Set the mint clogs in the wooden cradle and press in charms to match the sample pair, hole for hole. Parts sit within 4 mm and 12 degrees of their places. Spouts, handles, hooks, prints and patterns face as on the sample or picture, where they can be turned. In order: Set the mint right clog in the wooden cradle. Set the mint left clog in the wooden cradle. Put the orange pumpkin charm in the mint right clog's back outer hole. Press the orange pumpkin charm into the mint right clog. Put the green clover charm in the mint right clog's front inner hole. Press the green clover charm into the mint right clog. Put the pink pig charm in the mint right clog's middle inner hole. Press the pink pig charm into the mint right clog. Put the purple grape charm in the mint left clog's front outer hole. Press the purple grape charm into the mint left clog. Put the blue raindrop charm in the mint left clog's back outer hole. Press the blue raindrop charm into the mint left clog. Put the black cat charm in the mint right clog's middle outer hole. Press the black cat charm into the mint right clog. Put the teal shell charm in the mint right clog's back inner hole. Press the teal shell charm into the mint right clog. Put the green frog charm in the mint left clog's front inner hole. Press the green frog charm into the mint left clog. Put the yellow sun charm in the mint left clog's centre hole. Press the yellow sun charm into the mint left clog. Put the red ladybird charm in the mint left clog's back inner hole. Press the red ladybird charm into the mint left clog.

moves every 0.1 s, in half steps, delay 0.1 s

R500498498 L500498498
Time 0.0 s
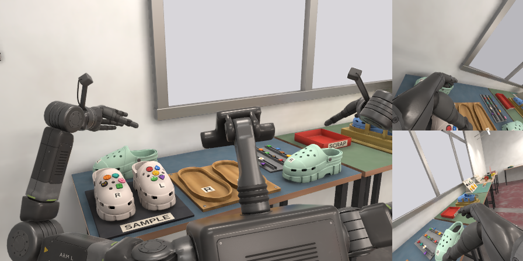C516 R601560484462550578580476554096t515488623i521606624m504606625r487607622l472604602e660589415 L444561491582538543545503411096t515512623i521394624m504394625r487393622l472396602e398616421

E510500
E532500
E556499
E568499
E557499
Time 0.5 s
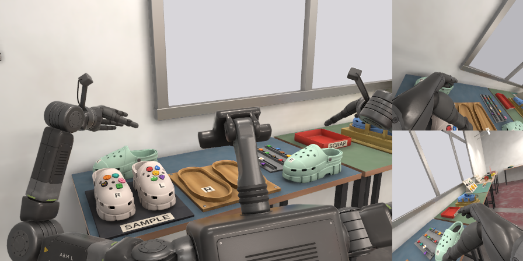C516 R601560484462551578580476555096t515488623i521606624m504606625r487607622l472604602e660589415 L444561491582538543545503411096t515512623i521394624m504394625r487393622l472396602e398616421

hold
hold
hold
hold
hold
hold
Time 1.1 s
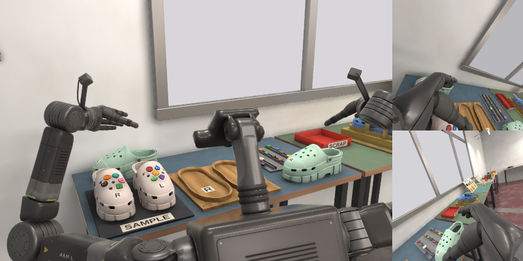C516 R601560484462550578580476555096t515488623i521606624m504606625r487607622l472604602e660589415 L444561491582538543545503411096t515512623i521394624m504394625r487393622l472396602e398616421

hold
R502490494 L502488494
R503474491502500501500e503476486 L502470490502500501500e505478498
R503454486504500501500e506452477 L503448486504500501500e512458491
R503438486e506430470 L503434486e514442486
R501438492e505424470 L503436492e515442488
R500446500e503426474 L499446502e514446490
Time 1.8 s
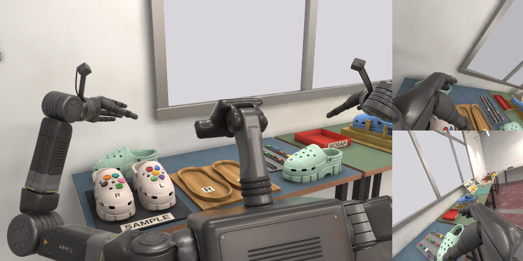C516 R601552482462549579581476554096t515488623i521606624m504606625r487607622l472604602e660581411 L445553489582538543545505411096t515512623i521394624m504394625r487393622l472396602e400609420

R499452504e504430478 L499452504e515450488
R499456504e505434481 L499458504e514454486
R499458504e504436482 L499462502e514458486
R499466504498500499500e505438487 L498468506498500499500e514462486
R498478506e507450494 L497482508e512474485
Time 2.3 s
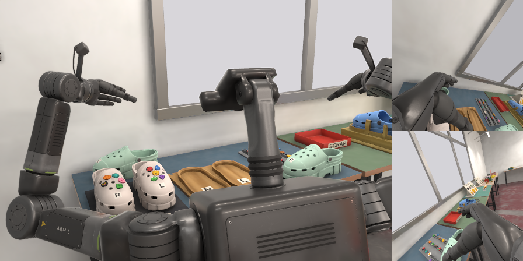C516 R601541483462549578581476554096t515488623i521606624m504606625r487607622l472604602e661564405 L445541489582538543545504411096t515512623i521394624m504394625r487393622l472396602e403597417

R500494506498500499500 L497498508498500499500e509490493
R499502504
hold
hold
R501494496
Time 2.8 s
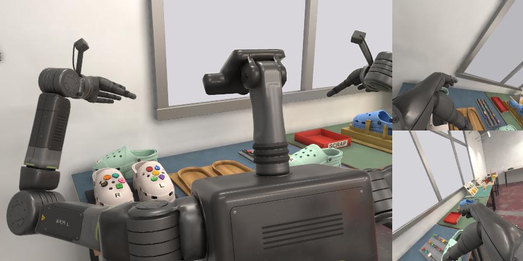C516 R601539485462551578580476555096t515488623i521606624m504606625r487607622l472604602e662558405 L444540491582538543545503411096t515512623i521394624m504394625r487393622l472396602e405594415

hold
B507503506
B519510516
B533518528
B544524536
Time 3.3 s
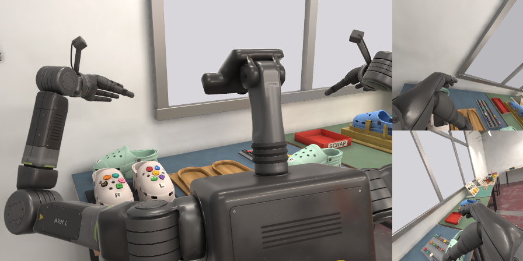C516 R598539487460550577580476556096t515488623i521606624m504606625r487607622l472604602e659558409 L441539490581538544547504412096t515512623i521394624m504394625r487393622l472396602e402594415

B550527542
B550527542
L502496496500500500500 B544524537
B534519528
B521511518
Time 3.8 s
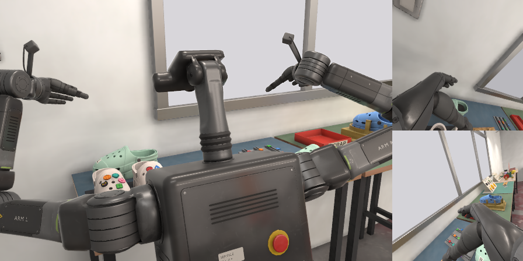C516 R559539516451551571571476567096t515488623i521606624m504606625r487607622l472604602e633558445 L404541498575538555558502419096t515512623i521394624m504394625r487393622l472396602e378594416

hold
hold
hold
hold
hold
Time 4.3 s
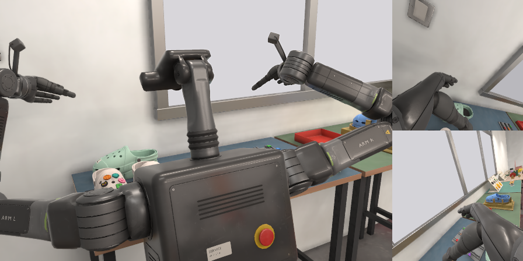C516 R553538519448550569569476568096t515488623i521606624m504606625r487607622l472604602e627559452 L398539496572538557561504421096t515512623i521394624m504394625r487393622l472396602e372594415

hold
hold
hold
hold
hold
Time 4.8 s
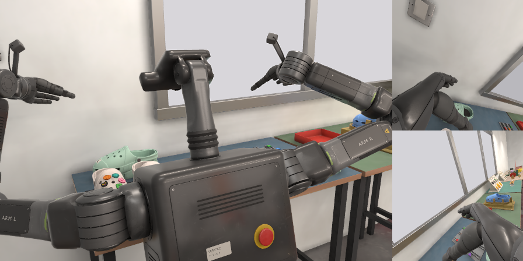C516 R552539520448550569569476569096t515488623i521606624m504606625r487607622l472604602e627558453 L397540497573538557561503421096t515512623i521394624m504394625r487393622l472396602e372594415

hold
E494500
E474500
E445500
E421500
E416500
